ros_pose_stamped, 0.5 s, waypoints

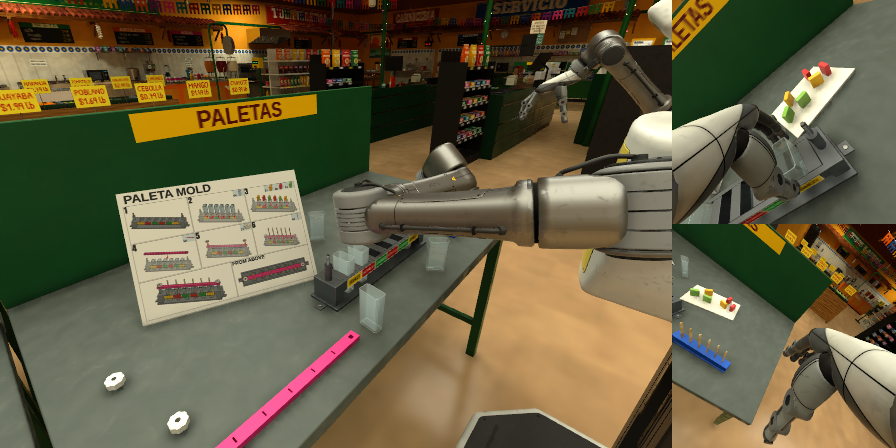R 371 -564 1152, 0 0 -100, 100 0 0, 104, tips 9 -10 133, 25 112 135, 7 113 135, -11 113 131. L 570 -61 893, 0 2 -100, -100 0 0, 62, tips 12 -12 134, 26 -90 135, 7 -90 136, -11 -45 62. Base. Camera 122 742 1328, 60 -67 -44, -75 -67 -1
right_pose: {position: {x: 0.3709, y: -0.5640, z: 1.1522}, orientation: {x: -0.707, y: -0.707, z: 0.000, w: 0.002}}
right_gripper: {position: 0.1037}
right_thumb: {thumb_x: 0.0088, thumb_y: -0.0100, thumb_z: 0.1331}
right_index: {index_x: 0.0249, index_y: 0.1122, index_z: 0.1349}
right_middle: {middle_x: 0.0065, middle_y: 0.1127, middle_z: 0.1353}
right_ring: {ring_x: -0.0114, ring_y: 0.1131, ring_z: 0.1313}
left_pose: {position: {x: 0.5701, y: -0.0611, z: 0.8931}, orientation: {x: -0.708, y: 0.706, z: 0.007, w: 0.007}}
left_gripper: {position: 0.0622}
left_thumb: {thumb_x: 0.0122, thumb_y: -0.0116, thumb_z: 0.1341}
left_index: {index_x: 0.0257, index_y: -0.0898, index_z: 0.1354}
left_middle: {middle_x: 0.0069, middle_y: -0.0901, middle_z: 0.1358}
left_ring: {ring_x: -0.0110, ring_y: -0.0454, ring_z: 0.0620}
base: {forward: 0.0000, left: 0.0000, turn_left: 0.000}

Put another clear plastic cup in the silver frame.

right_pose: {position: {x: 0.3708, y: -0.5641, z: 1.1522}, orientation: {x: -0.707, y: -0.707, z: 0.000, w: 0.002}}
left_pose: {position: {x: 0.5901, y: -0.0501, z: 0.9380}, orientation: {x: -0.731, y: 0.682, z: 0.008, w: 0.007}}
left_gripper: {position: 0.0740}
left_thumb: {thumb_x: 0.0116, thumb_y: -0.0052, thumb_z: 0.1340}
left_index: {index_x: 0.0257, index_y: -0.0954, index_z: 0.1354}
left_middle: {middle_x: 0.0069, middle_y: -0.0958, middle_z: 0.1358}
left_ring: {ring_x: -0.0110, ring_y: -0.0436, ring_z: 0.0708}
base: {forward: -0.0001, left: 0.0001, turn_left: 0.000}
